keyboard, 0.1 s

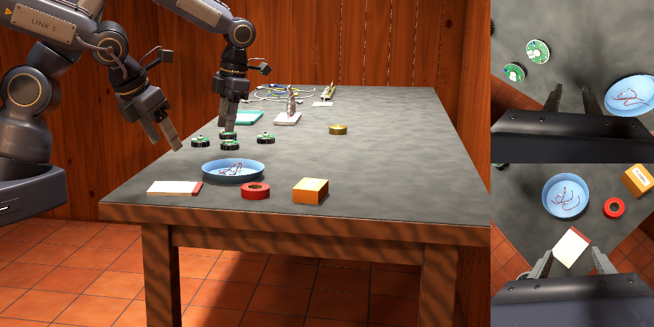R -164 272 1180, 37 88 30, 62 0 -78, 70. L -51 299 1462, -16 99 0, 40 7 -91, 37. Camera 384, 0 26 96, 100 1 0

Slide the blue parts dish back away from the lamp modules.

R> a16 r4 s16 k1 e1 j2 L> a1 r1 s21 i1 e4 l1 x18
